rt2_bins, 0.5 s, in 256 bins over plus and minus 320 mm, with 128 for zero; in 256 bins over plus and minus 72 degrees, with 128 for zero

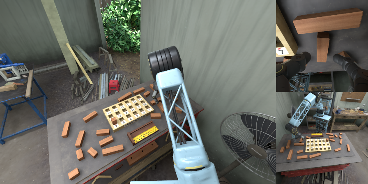R 762 -7 91, -32 -12 -94, 34 -94 0, 50, tips 0 -37 176, 30 124 157, 0 35 178, -30 125 157. Base. Camera 25 202 822, 76 -1 -65, -2 -100 0

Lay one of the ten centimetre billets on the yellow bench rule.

0 128 127 124 128 128 128 186 128 131 128 128 128 128 128 126 128 128 128 128 128 128 128
